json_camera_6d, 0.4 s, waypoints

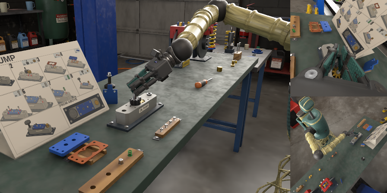R -37 -33 1024, -76 63 -17, -45 -31 83, 11. Camera 453, 0 -93 -36
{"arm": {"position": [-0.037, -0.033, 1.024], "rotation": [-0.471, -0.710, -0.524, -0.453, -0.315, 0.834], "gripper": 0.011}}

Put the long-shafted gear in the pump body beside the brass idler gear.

{"arm": {"position": [-0.037, -0.023, 1.028], "rotation": [-0.469, -0.711, -0.524, -0.453, -0.315, 0.834], "gripper": 0.000}}
